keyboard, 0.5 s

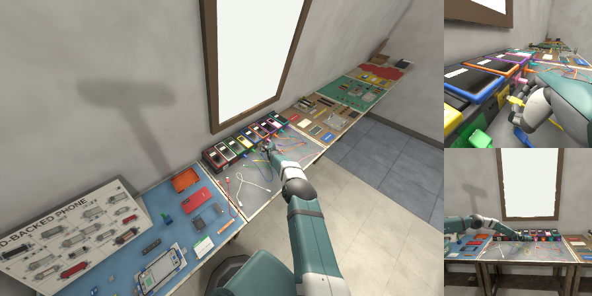R 290 807 682, -40 76 51, 73 -7 68, 3, tips 18 34 106, 18 60 108, 6 45 62. Base. Head 52 50. Camera 825, 0 77 64, 100 0 0

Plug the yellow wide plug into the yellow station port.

> a2 f3 w7 k2 q1 l2 x3
